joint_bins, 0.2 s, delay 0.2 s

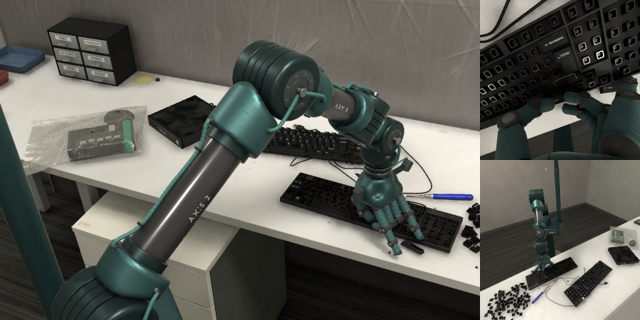R joints -18 50 87 2 43 92, 640 199 21, 1 -2 -100, 27 -96 2, 11, tips 0 -18 129, 35 97 134, 12 14 131, -12 11 130, -35 94 136. Camera 41 -646 942, 26 77 -58, 93 -37 -8

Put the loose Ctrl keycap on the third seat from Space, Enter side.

128 128 128 128 128 128 17 128 128 128 128 128 128 128 129 129 128 128 128 128 127 129
